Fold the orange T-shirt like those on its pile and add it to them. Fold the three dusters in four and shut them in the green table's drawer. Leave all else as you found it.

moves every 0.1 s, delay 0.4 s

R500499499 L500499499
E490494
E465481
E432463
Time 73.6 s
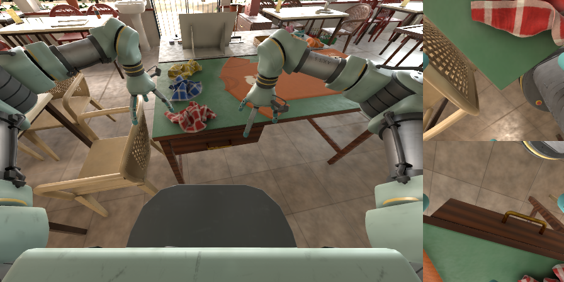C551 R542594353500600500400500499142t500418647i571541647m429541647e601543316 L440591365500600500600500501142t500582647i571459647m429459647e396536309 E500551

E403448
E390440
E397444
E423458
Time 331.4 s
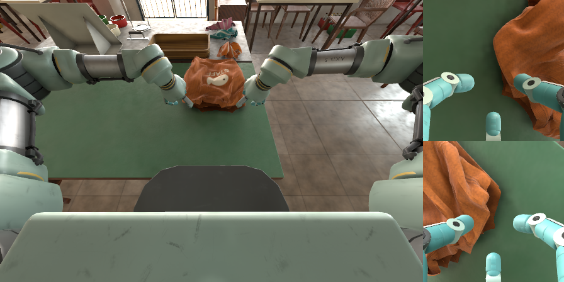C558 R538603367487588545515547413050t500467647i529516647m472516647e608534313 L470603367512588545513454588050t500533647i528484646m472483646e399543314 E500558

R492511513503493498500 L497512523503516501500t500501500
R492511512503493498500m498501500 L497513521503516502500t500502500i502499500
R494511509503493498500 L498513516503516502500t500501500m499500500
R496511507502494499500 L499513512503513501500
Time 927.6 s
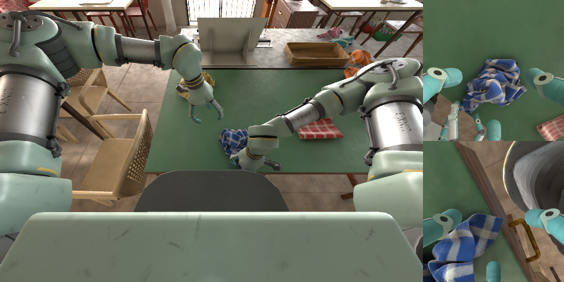C558 R537641305500600500418500443077t500453647i540523647m459524647e598550320 L498607349526597501499500600076t500546647i540477647m460477647e419533323 E500558

hold
Ri500499500m500499500
R500500500t500506499i492495499m508495499
R500500501t500517497i479488495m521487495
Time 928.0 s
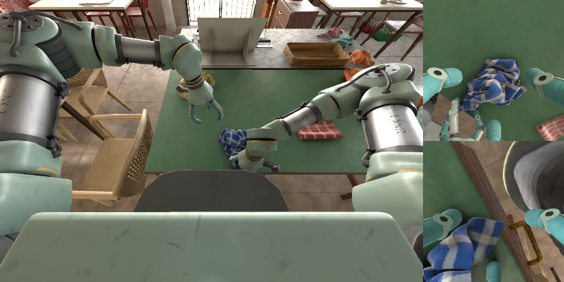C558 R537643305499600500418499443077t500453647i540523647m459524647e598553320 L498607349526597501499500600076t500546647i540477647m460477647e419533323 E500558

Rt500522495i474485492m526485492
R499499501t500528491i468482485m533481485
R499499501t500495502i508505503m492505503
Rt500487505i517510507
R499499501t500486506i519511509m482511509
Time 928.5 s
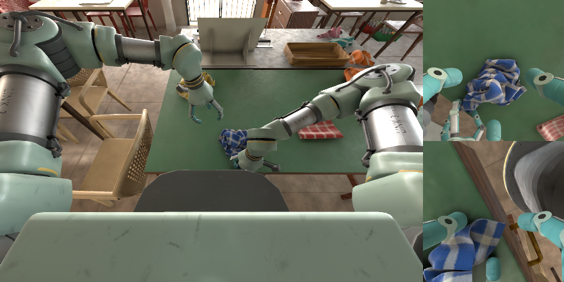C558 R537643305499600500418499443052t500464645i528516645m471517645e598553320 L498607349526597500499500600076t500546647i540477647m460477647e419533323 E500558

Rm493504503
R500499501t500501501i500500501m501499501
R500500502t500509498i488493497m511493497 L500499499
Rt500520493i474485489m525485489
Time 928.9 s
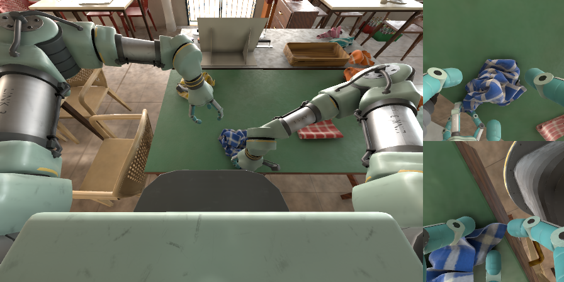C558 R537643306500600500418500443046t500468645i526515645m474515645e598553320 L498607349526597501499500600076t500546647i540477647m460477647e419533323 E500558

R500500501t500530486i464479478m535479478
R499499500i472484482m528484483
R499499501t500511496i489493495m511494495
Rt500506499i494497499m505497500
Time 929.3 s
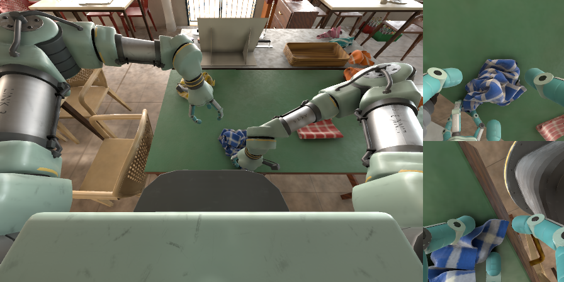C558 R537643307500600500418500443039t500472646i524514645m476514645e598553320 L498607349526597501499500600076t500546647i540477647m460477647e419533323 E500558

R499499501t500502501i499500502m500500503
R499498501t500498501i507504505m493505506
R499498502t500492504i513508507m487508508
Rt500494504i511506507m489507507
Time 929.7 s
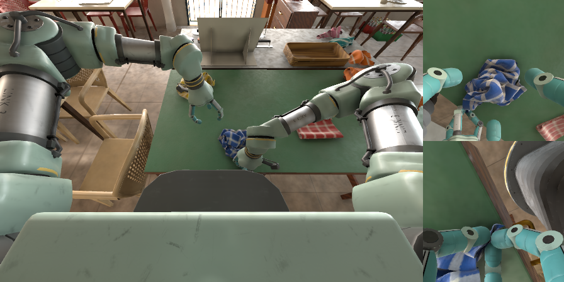C558 R536643307500600500418500443000t500488641i505503638m495503637e598553320 L498607349526597501499500600076t500546647i540477647m460477647e419533323 E500558

R500499501i507504504m493504504
R500499501t500501501i500500501m500500501
Rt500507498i495497497m506497497
R500499501t500513495i487492493m513492493
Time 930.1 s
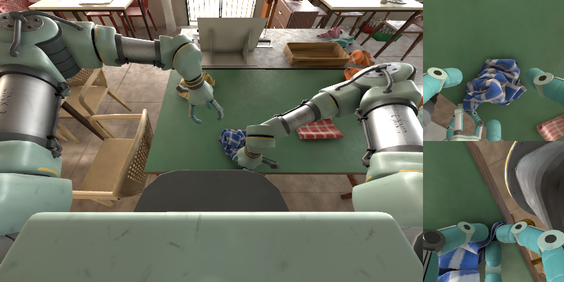C558 R536643308500600500418500443016t500483644i513508644m487508644e598553320 L498607349526597501499500600076t500546647i540477647m460477647e419533323 E500558

Rt500517492i481489488m519489488
Rt500512494i486492491m514492491
Rt500507497i493495496m507494496
Rt500513493i487491491m512490491
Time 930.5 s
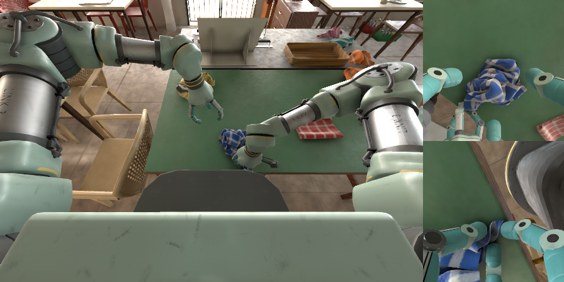C558 R536643308500600500418500443015t500485645i514508645m487508645e598553320 L498607349526597501499500600076t500546647i540477647m460477647e419533323 E500558

R499499499t500516491i484489488m516488488
Rt500522485i477485480m522484480
R499499500t500523484i476484478m524483478
hold
R500499500t500523484
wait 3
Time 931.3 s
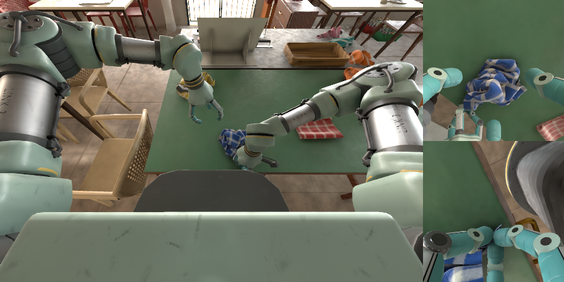C558 R536643309500600500418500443000t500491643i506505641m495506641e598552320 L498607349526597501499500600076t500546647i540477647m460477647e419533323 E500558

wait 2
R500495500 L495496498500500499500
R499491502 L489494498501500497500t500501500i501500500m499499500
R499483504 L481490497502500494500
R499478506 L474487496502499492500i501499500
R499473507e501476499 L472486496502499491500t500501500
R499471508 L473486496502500490500t500501500i501499500m499499500
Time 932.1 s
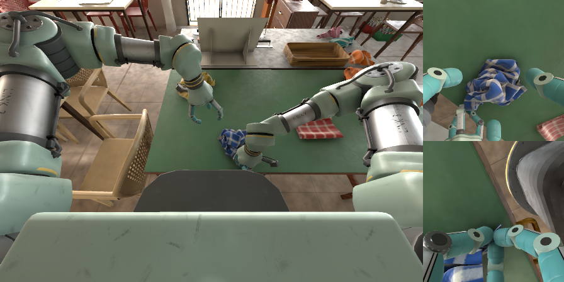C558 R536643309500600500418500443000t500491643i506505641m495506641e598552320 L498606349527596500499500600076t500546647i540477647m460477647e419533322 E500558

R499469510 L478489496503500490500
R500468511 L482491496503500490500
R500466512500500501500 L486493496504499491500
R501464512500500502500 L488494496504499491500
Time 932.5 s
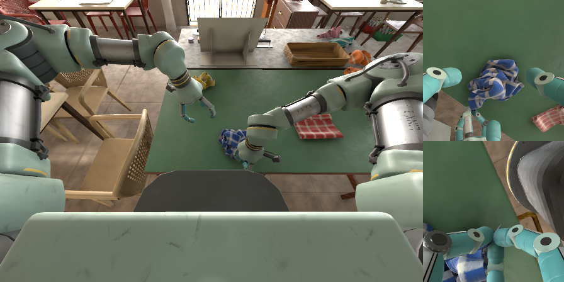C558 R536636311500600500418500443000t500491643i506505641m495506641e599548319 L490603348535594503498497600078t500547647i541476647m460477647e408534318 E500558

R500462514 L490494496505499492500
R500461515500500502500 L491495496505499492500
R500459516500500502500 L491495496506499492500
R500458516500500502500e505473490 L491495496506499491500
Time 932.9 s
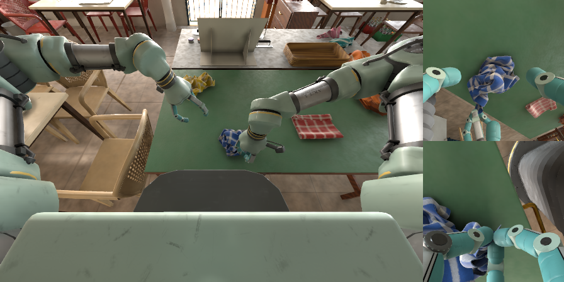C558 R536624316499600500418499443000t500491643i506505641m495506641e601537317 L484600347546589507497493600079t500548647i541476647m459476647e395538311 E500558

R500457516500500502500e506472489 L492496496506499491500
R500456517500500502500 L493496496506499491500
R500456518500500502500 L494496496506499492500
R500456518500500502500 L494497496506499492500
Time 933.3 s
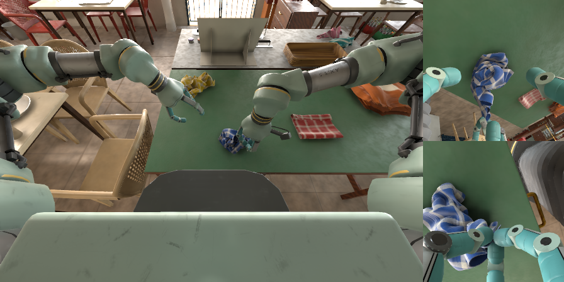C558 R536613320497600500418497443000t500491643i506505641m495506641e603531315 L482599346552584512496488599079t500548647i541476647m459476647e390540307 E500558

R500455518500500502500 L495497497506499492500
R500455517500500502500 L496498497505499492500
R500456517500500502500 L498498497505499492500
R501457516500500502500 L498499497505499492500
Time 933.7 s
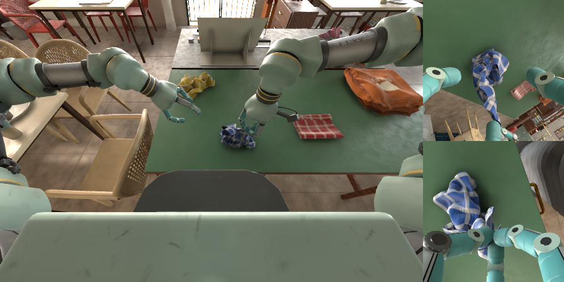C558 R536599327495600500418495443000t500491643i506505641m495506641e605522311 L480597346560578519493482598079t500548647i541476647m459476647e384544302 E500558

R501457516500500502500 L499499496506499492500
R501457516501500502500 L499499497507498492500
R500458516501500502500 L500500497507498493500
R500458516500500502500 L500500497507498493500
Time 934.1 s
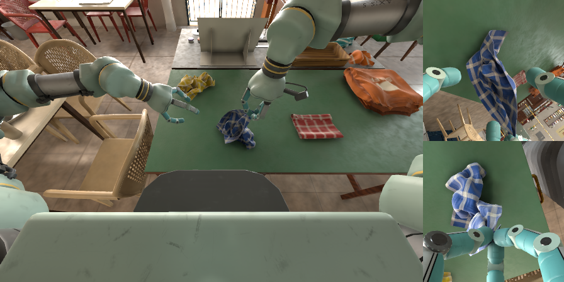C558 R536585333492600500418493443000t500491643i506505641m495506641e605515308 L479597345567571524490477597079t500548647i541476647m459476647e379547297 E500558

R500458515500500502500 L500500497507498493500
R501458515500500502500 L500500496507498493500e493510490
R501457515500500502500 L501501497508498493500e494510491
R501458515500500502500 L501501497508498493500
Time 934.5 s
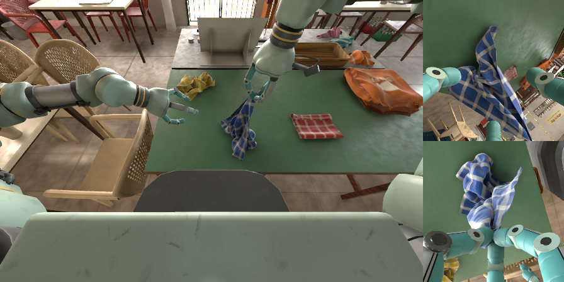C558 R536572338490600500418492443000t500491643i506505641m495506641e604509306 L478597345572563530486470595079t500548647i541476647m459476647e376551293 E500558

R501457515500501502500 L501502497507498493500
R501458515500500502500 L500502497507498493500
R501458515501500503500 L500503497507498493500
R501458515 L500503497507498493500
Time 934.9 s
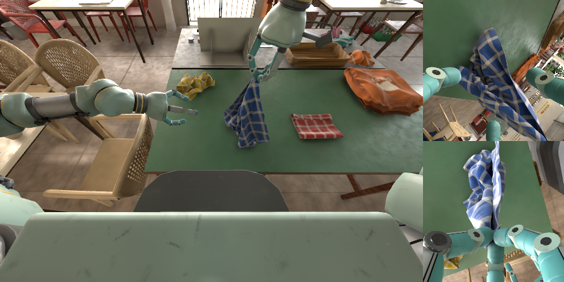C558 R536558344488599500418490443000t500491643i506505641m495506641e602504304 L478597345576554537482464591079t500548647i541476647m459476647e373555289 E500558

R501458514501500502500 L501503497507498493500
R501458514500500502500 L501502497507499494500
R500464512 L501502497506499495500
R500472509500500502500 L500502497505499496500
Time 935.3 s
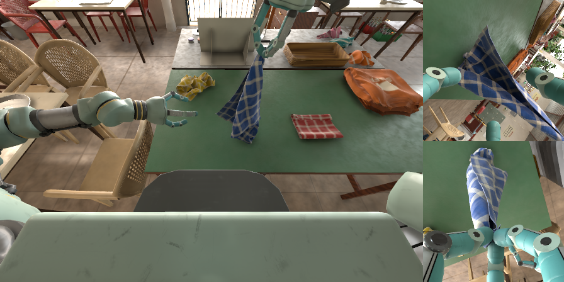C558 R536545349485599500419488443000t500491643i506505641m495506641e597498303 L478598344579545542477458588079t500548647i541476647m459476647e372560286 E500558

R501482505 L501501498503499497500
hold
hold
hold
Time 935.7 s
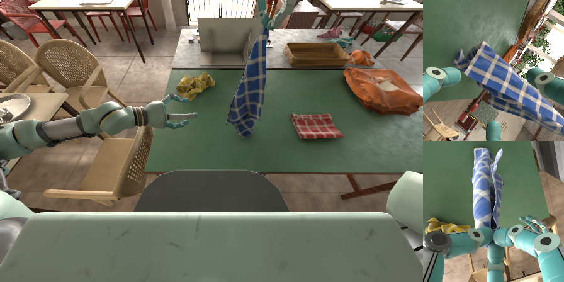C558 R536532354483599500419486443000t500491643i506505641m495506641e591493302 L479599344581537546472454584079t500548647i541476647m459476647e371567282 E500558

hold
hold
hold
hold
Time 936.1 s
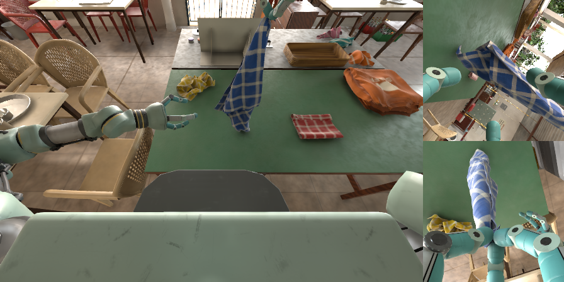C558 R536529355482598500419485443000t500491643i506505641m495506641e589491302 L478599344581534548471453583079t500548647i541476647m459476647e371570280 E500558

R502499498 L502499498
L503498498
hold
hold
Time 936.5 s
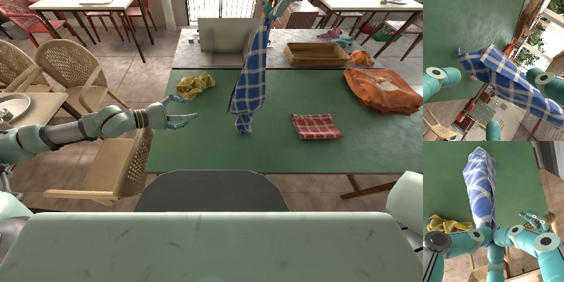C558 R536529355482598500419485443000t500491643i506505641m495506641e589491302 L478599344581534548471453583079t500548647i541476647m459476647e371570280 E500558

L501499499
hold
hold
hold
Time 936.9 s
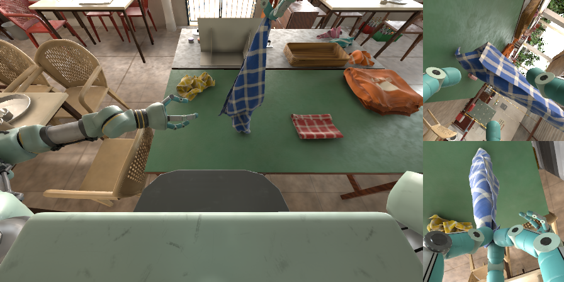C558 R536529355482598500419485443000t500491643i506505641m495506641e589491302 L479599344581534548471453583079t500548647i541476647m459476647e371570281 E500558

hold
hold
hold
hold
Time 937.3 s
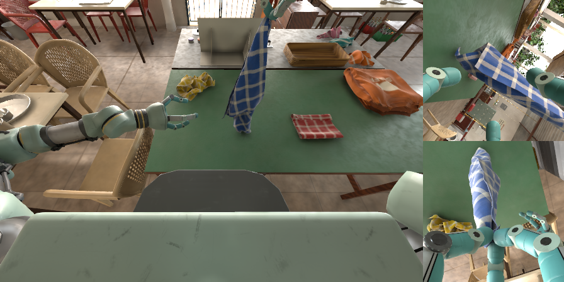C558 R536529355482598500419485443000t500491643i506505641m495506641e589491302 L479599344581534548471453583079t500548647i541476647m459476647e371570281 E500558

hold
hold
hold
hold
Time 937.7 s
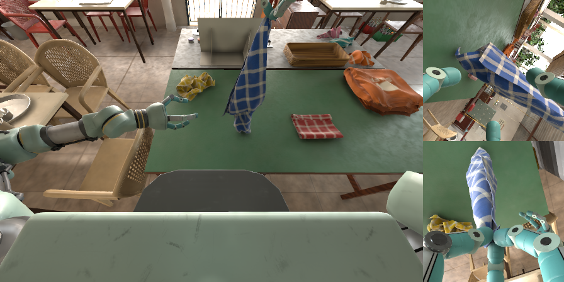C558 R536529355482598500419485443000t500491643i506505641m495506641e589491302 L479599344581534548471453583079t500548647i541476647m459476647e371570281 E500558

hold
hold
hold
hold
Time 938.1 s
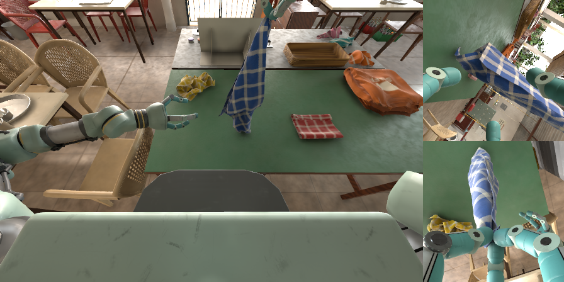C558 R536529355482598500419485443000t500491643i506505641m495506641e589491302 L479599344581534548471453583079t500548647i541476647m459476647e371570281 E500558

hold
hold
hold
hold
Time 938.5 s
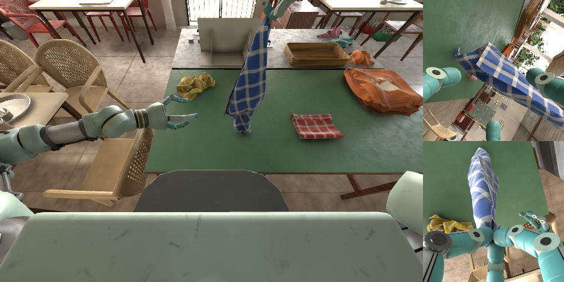C558 R536529355482598500419485443000t500491643i506505641m495506641e589491302 L479599344581534548471453583079t500548647i541476647m459476647e371570281 E500558

hold
hold
hold
hold
hold
